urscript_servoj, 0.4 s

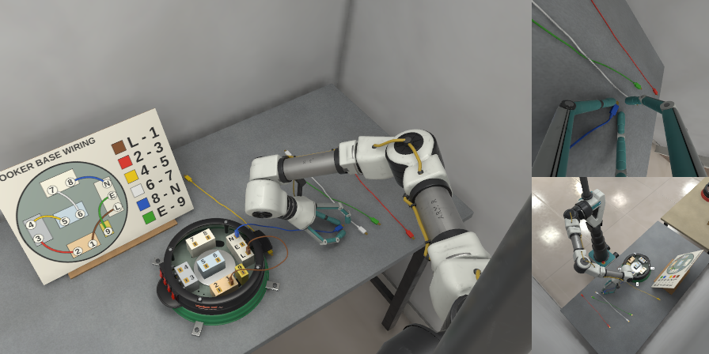R joints 87 34 -115 79 -111 108 34, 495 -369 16, -21 -74 -64, -92 -7 39, 23, tips 0 -17 198, 15 8 199, -16 11 199. Torso joints 362. Base. Camera -43 218 1127, 54 -34 -77, -52 -85 1
servoj([1.5215, 0.5874, -2.0006, 1.3828, -1.9419, 1.8845, 0.5947])
rq_move(222)
set_thumb([0.000, -0.017, 0.198])
set_index([0.015, 0.008, 0.199])
set_middle([-0.016, 0.011, 0.199])
set_torso([0.362])
set_base([0.000, 0.000, 0.0000])

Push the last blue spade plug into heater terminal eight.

servoj([1.5677, 0.6050, -2.0193, 1.4174, -1.9001, 1.8617, 0.5981])
rq_move(244)
set_thumb([0.000, -0.009, 0.196])
set_index([-0.001, 0.000, 0.193])
set_middle([-0.003, 0.002, 0.193])
set_torso([0.360])
set_base([0.000, 0.000, 0.0001])
